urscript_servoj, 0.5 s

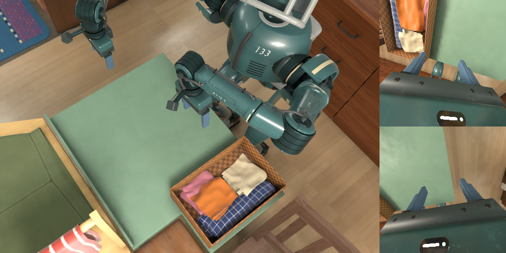R joints 118 45 -101 84 -71 101 39, 499 -266 221, 0 0 -100, -1 -100 0, 80. L joints 123 22 -97 99 119 -102 76, 387 80 231, -1 20 -98, 0 -98 -20, 80. Torso joints 247. Base. Camera 734 437 1212, -28 -31 -91, -79 61 4
servoj([2.0585, 0.7845, -1.7710, 1.4603, -1.2448, 1.7588, 0.6781]) # right
rq_move(69) # right
servoj([2.1510, 0.3771, -1.7017, 1.7337, 2.0733, -1.7769, 1.3226]) # left
rq_move(70) # left
set_torso([0.247])
set_base([0.000, 0.000, 0.0000])

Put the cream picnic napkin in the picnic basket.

halt
